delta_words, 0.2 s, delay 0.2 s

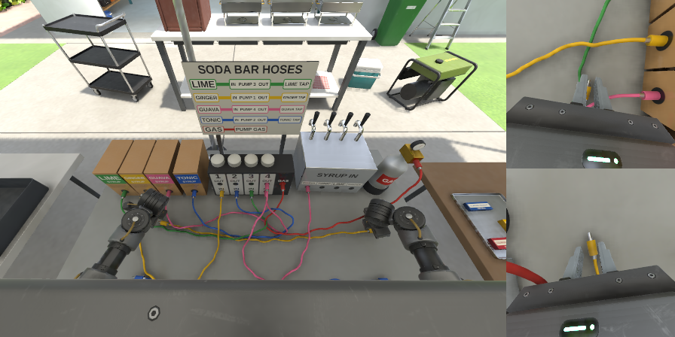R 513 783 251, 42 91 4, 9 0 -100, 28. L -422 764 288, -41 91 7, 18 1 98, 13. Base. Head 0 54. Camera 823, 0 81 58, 100 0 0

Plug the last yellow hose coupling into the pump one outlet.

R left 1 down 25 tipaway 0 L left 17 down 24 away 10 cw 2 B500500500
